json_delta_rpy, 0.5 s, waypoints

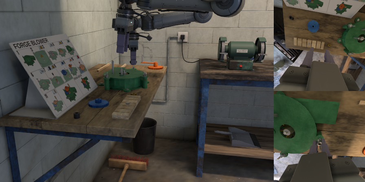R 347 -139 948, 0 0 -100, 37 -93 0, 17. L 260 243 1072, 12 1 -99, 9 -100 0, 39. Base. Camera -130 1231 1217, 30 -91 -29, -95 -32 0

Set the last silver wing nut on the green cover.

{"right": {"position": {"x": 0.5, "y": -0.8, "z": -9.2}, "grip": 0.00}, "left": {"position": {"x": -0.1, "y": -0.2, "z": -0.2}}}
